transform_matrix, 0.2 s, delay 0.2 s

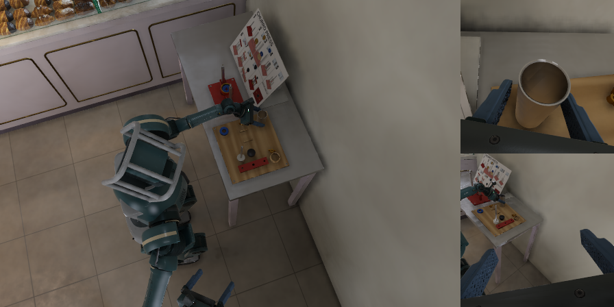R 176 -397 545, 69 60 -40, 72 -55 43, 110. L 588 321 61, 79 -22 -58, -28 -96 0, 66. Base. Camera 193 -478 1819, 10 35 -93, 97 -26 1
right matrix: -0.034 0.720 0.693 0.176 0.588 -0.547 0.596 -0.397 0.808 0.428 -0.404 0.545; gripper: 0.110
left matrix: 0.553 -0.277 0.786 0.588 -0.163 -0.961 -0.224 0.321 0.817 -0.005 -0.577 0.061; gripper: 0.066
base: 0.000 0.000 0.000

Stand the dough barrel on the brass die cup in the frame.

right matrix: -0.034 0.719 0.694 0.176 0.588 -0.547 0.596 -0.398 0.808 0.428 -0.404 0.545
left matrix: 0.553 -0.277 0.786 0.588 -0.163 -0.961 -0.224 0.321 0.817 -0.004 -0.577 0.061; gripper: 0.037
